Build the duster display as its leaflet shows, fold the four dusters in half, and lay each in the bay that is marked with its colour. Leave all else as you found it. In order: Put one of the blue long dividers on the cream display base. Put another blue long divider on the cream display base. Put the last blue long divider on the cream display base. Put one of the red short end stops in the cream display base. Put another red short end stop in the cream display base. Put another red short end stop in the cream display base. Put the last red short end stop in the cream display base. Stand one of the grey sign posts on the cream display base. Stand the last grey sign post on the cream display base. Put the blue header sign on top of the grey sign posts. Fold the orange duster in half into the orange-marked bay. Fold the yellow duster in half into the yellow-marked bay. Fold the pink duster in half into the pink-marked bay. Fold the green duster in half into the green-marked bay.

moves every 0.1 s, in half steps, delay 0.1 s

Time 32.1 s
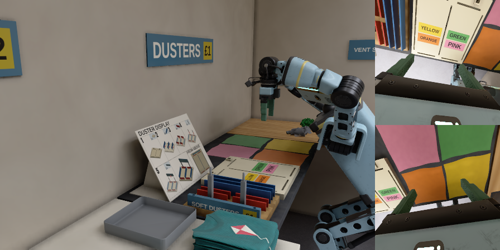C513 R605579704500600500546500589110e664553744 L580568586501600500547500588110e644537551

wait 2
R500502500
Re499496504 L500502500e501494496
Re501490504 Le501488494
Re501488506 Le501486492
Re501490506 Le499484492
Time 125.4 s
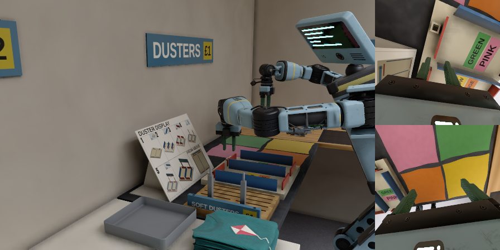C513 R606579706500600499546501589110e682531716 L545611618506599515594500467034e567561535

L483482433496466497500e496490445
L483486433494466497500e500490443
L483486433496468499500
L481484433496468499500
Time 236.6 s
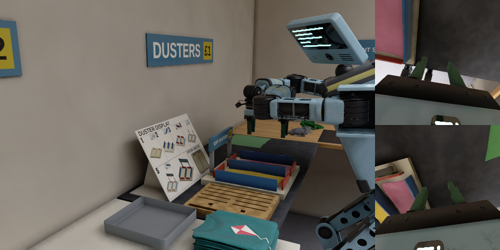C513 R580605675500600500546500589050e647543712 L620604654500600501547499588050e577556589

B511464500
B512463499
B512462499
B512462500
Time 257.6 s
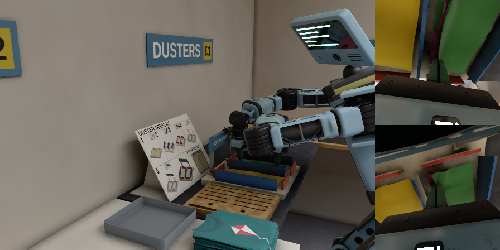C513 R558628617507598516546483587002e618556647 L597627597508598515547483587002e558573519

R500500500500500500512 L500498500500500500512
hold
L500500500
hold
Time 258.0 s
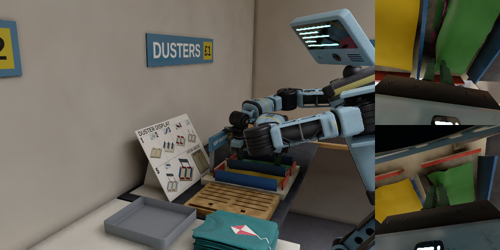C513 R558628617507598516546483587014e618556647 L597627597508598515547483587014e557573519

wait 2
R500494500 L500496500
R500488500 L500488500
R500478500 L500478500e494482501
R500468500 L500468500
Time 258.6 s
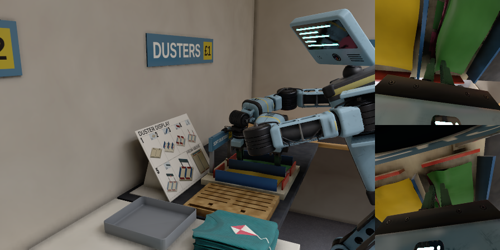C513 R558626617507598516546483587014e618555648 L597625597508598515547483587014e557571520

R502456500 L500454502
R504446503500500500536 L503446505500500498536
R510444512498500500500e511458522 L512444514498500500500
R519446523496500501500e519462539 L519446525496500501500
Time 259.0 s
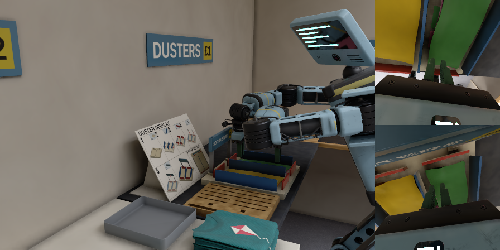C513 R558616618507599515546483587026e619548651 L598615597508598515547483587027e556566522

R527454536494500503500e528472556 L527452536494500503500
R534464543492500503500 L534462543493500505500
R538468546492500503500 L538466548493500505500
R536466545492500503500 L536466547494500503500
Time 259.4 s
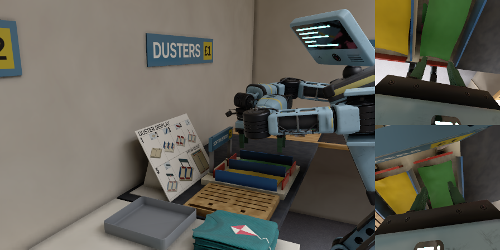C513 R565606626504599511546489588050e627543664 L604605605505599511547488587050e560559537

R536468545492500503500 L536468545492500503500
R536468543492500503500 L536468543491500505500
R534470543492500503500 L534470543493500505500e534466561
R531472539494500503500 L531472539495500503500
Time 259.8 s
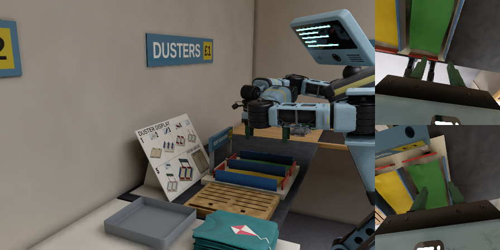C513 R573599636501600504546495588050e637540677 L612598615502600504547495588050e567553552

R526478530496500501500 L524478532496500501500
R519482523496500501500 L519482525496500501500
R512488516 L512488516
R507492509498500500500 L507492509
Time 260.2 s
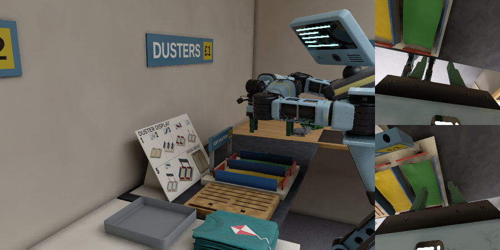C513 R578594642499600501546500589050e644539682 L617593622500600501547499588050e572549560

L503496505500500500500
R500500502
hold
hold
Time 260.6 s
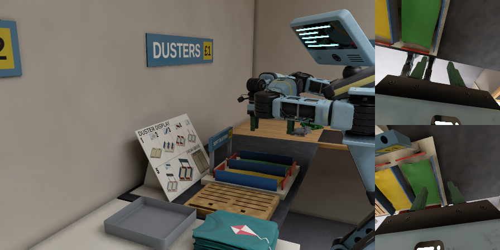C513 R578593643500600500546500589050e644539683 L618593623500600501547499588050e573549560

R500500500
B500497500
B500493500
B500489500
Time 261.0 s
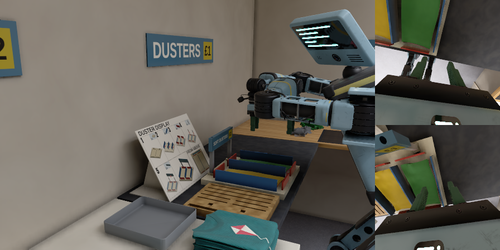C513 R579593644500600500546500589050e645539684 L618593623500600501547499588050e573549561

B500485500
B500480500
B500476500
B500473500
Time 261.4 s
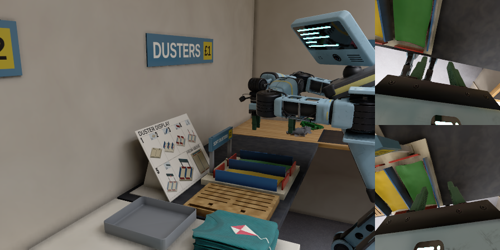C513 R583593652500600500546500589050e649539691 L622593631500600501547499588050e577549569

B500470500
B500468500
B500466500
B500464500
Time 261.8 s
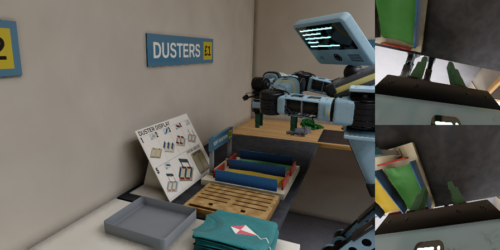C513 R589593664500600500546500589050e655539704 L629593643500600501547499588050e584549581

B500463500
B500463500
B500463500
B500465500
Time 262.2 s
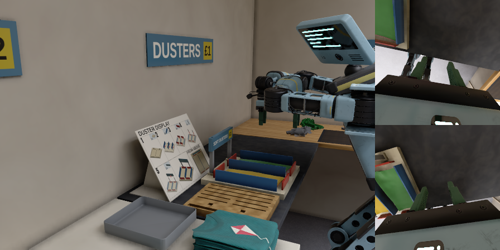C513 R597593679500600500546500589050e663539718 L637593658500600501547499588050e591549596

B500466500
B500468500
B500469500
B500472500
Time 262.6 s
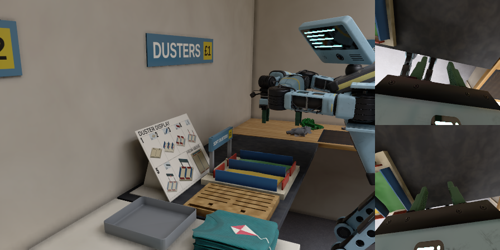C513 R604593691500600500546500589050e670539731 L643593671500600501547499588050e598549609

B500476500
B500480499
B500484500
B500488500
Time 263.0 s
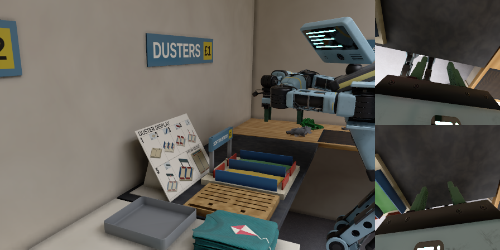C513 R609593700500600500546500589050e674539739 L648593679500600501547499588050e603549617

B500492500
hold
hold
hold
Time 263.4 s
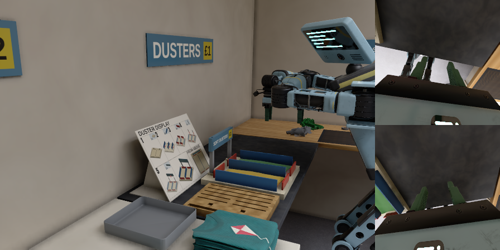C513 R609593702500600500546500589050e675539741 L649593681500600501547499588050e604549619

hold
hold
hold
hold
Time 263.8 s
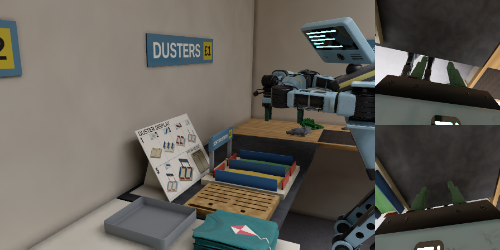C513 R609593701500600500546500589050e675539741 L649593681500600501547499588050e603549618

hold
hold
hold
hold
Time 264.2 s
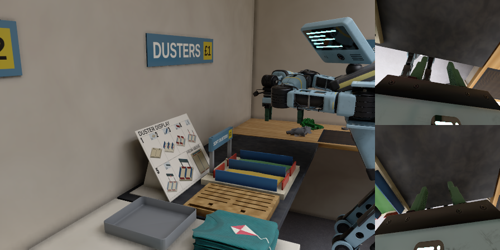C513 R609593701500600500546500589050e675539741 L649593681500600501547499588050e603549619

hold
hold
hold
hold
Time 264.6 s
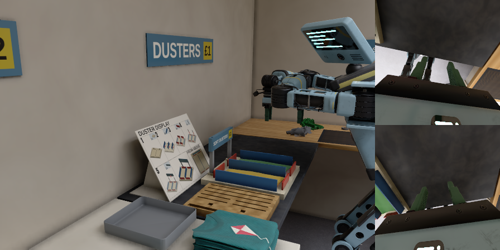C513 R609593701500600500546500589050e675539741 L649593681500600501547499588050e603549619

done
